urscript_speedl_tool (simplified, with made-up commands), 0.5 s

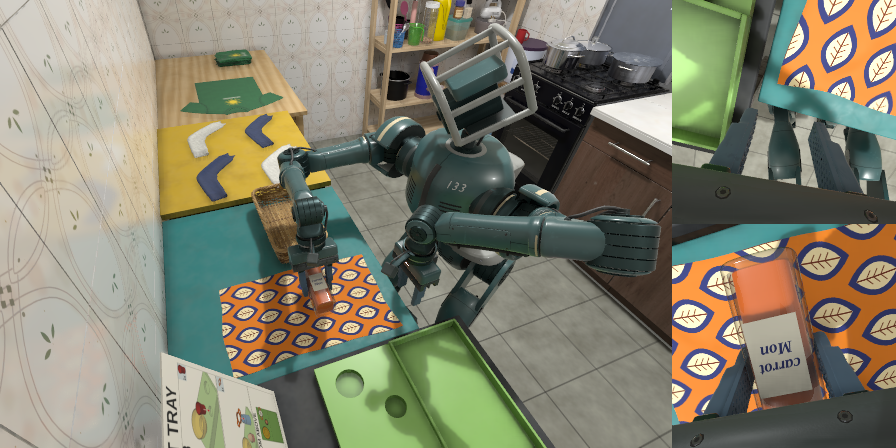R -32 728 567, 9 96 -28, -95 0 -32, 51. L 184 682 525, 1 100 0, -42 0 91, 48. Base. Camera 810, 1 67 74, 100 -2 0

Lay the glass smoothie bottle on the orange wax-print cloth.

right: speedl(in_tool([0.048, -0.015, 0.015, 0.04, 0.01, -0.10]), a=5)
right: rq_move(159)
left: speedl(in_tool([0.000, 0.000, 0.000, 0.00, 0.00, 0.00]), a=5)
left: rq_move(145)
set_base([0.000, 0.004, -0.120])
